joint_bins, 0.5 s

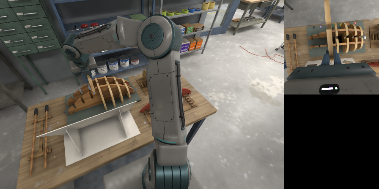R joints 24 34 60 95 -48 55 51, 621 157 1149, 35 0 -94, 1 -100 0, 12. Torso joints 599. Base. Camera -4 119 1609, 62 -28 -74, -41 -91 0

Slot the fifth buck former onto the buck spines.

112 134 117 132 119 120 143 0 128 128 128 128
